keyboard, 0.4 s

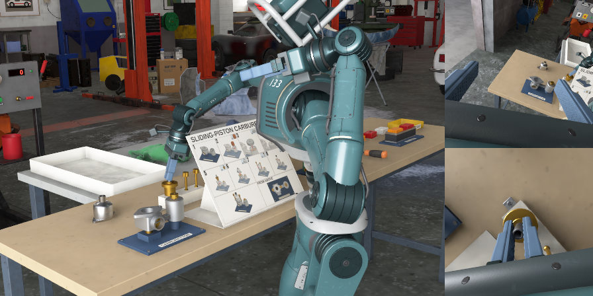R -189 552 1865, -28 96 -9, -30 0 95, 13. L 73 147 1244, -86 29 42, 46 6 89, 110. Base. Camera 659, -1 24 97, 100 2 0

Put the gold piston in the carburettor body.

R> a1 r39 s2 x13
